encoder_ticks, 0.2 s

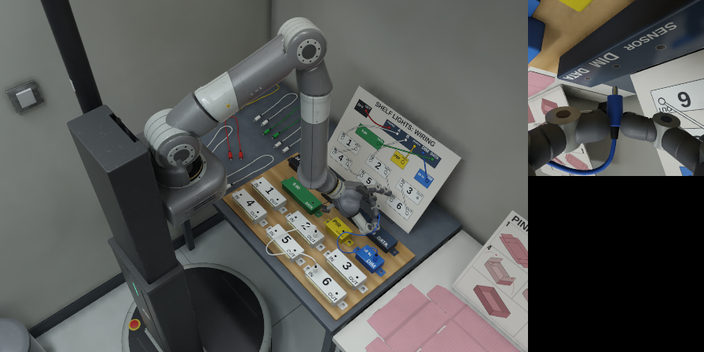R joints 14 57 -16 126 30 -55 -57, 518 -351 912, 50 -59 -64, 77 63 1, 7, tips 0 -17 158, 30 99 175, 0 13 160, -30 94 176. Torso joints 906. Base. Camera -326 -817 2187, 41 50 -76, 77 -64 0
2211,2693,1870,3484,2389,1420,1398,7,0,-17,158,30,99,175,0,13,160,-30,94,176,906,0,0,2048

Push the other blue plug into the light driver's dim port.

2212,2694,1870,3481,2384,1425,1396,0,0,-2,149,30,99,175,0,-11,144,-30,94,176,906,0,0,2048
